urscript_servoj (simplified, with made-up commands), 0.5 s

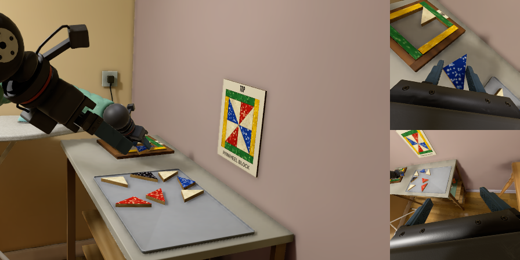R joints -6 76 65 124 -75 93 17, 466 -568 372, 74 32 -60, 31 -94 -12, 110. L joints 105 48 -104 113 -131 93 102, 836 286 80, 61 46 -65, 60 -80 0, 52. Torso joints 468. Base. Camera 311 -1188 540, 44 87 -24, 90 -44 7
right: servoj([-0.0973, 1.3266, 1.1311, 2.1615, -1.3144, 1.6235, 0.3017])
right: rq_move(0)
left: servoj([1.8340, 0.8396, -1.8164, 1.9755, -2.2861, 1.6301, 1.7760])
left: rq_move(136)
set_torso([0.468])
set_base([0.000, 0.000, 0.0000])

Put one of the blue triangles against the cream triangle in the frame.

right: servoj([-0.0977, 1.3253, 1.1309, 2.1608, -1.3150, 1.6241, 0.3004])
left: servoj([1.8407, 0.9660, -1.8467, 1.8827, -2.3159, 1.5590, 1.6898])
left: rq_move(158)
set_base([0.000, 0.000, 0.0003])
